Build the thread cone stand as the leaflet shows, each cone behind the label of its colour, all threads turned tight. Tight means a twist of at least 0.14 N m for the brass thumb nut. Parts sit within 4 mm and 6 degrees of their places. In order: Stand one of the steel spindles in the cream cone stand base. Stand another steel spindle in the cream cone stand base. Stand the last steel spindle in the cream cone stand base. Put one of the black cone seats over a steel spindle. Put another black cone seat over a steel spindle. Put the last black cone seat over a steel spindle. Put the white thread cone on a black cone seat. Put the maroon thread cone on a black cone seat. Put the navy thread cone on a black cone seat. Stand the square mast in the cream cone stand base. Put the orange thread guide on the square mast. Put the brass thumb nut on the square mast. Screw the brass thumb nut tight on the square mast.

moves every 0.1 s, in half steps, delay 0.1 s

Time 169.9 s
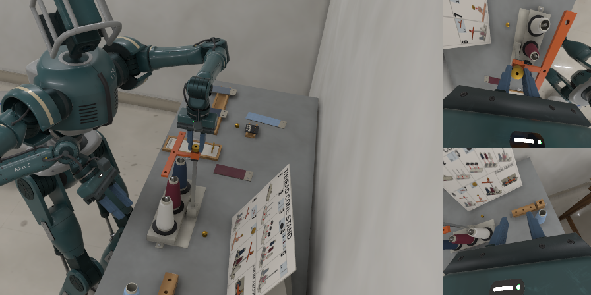C537 R460745506569569480471501404040e352727497 L503748580502600501404502529023e513702653

L500500500501608498500
L500500500501610498500e501508498
L498500499503608500500
L498500499503608500500
L500500500501610498500
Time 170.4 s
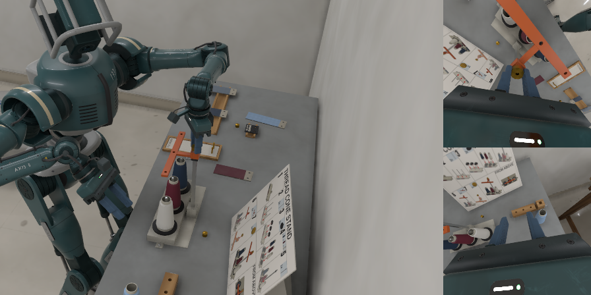C537 R460745506569569480471501404040e352728497 L503748580503600501474500596023e514705652

L499500502500610500500
L499500502502608501500
L500500500503608500500e501506498
L498500499503608500500
L498500499503608500500
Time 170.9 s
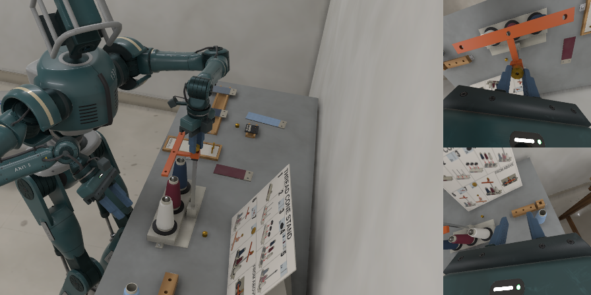C537 R460745506569569480471501404040e353728497 L503748580503600501568498573023e514708652

L500500500503608500500
L499500502502584501500
L499500502500540500500
hold
L500500500
